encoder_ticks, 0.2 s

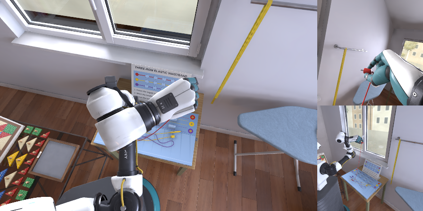R joints 95 13 119 -66 -108 -6, 239 -447 748, 43 -66 -61, -12 -71 69, 4, tips 16 34 124, 16 61 125, 6 45 62, -10 43 56, -22 42 51. Torso joints 359. Base. Camera 13 -294 1118, 46 -13 -88, -29 -96 -1
3132,2199,3397,1295,821,1974,4,16,34,124,16,61,125,6,45,62,-10,43,56,-22,42,51,359,0,0,2048

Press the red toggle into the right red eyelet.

3122,2323,3364,1334,821,1982,0,18,54,117,19,41,117,6,45,62,-10,44,55,-21,41,51,359,0,0,2048
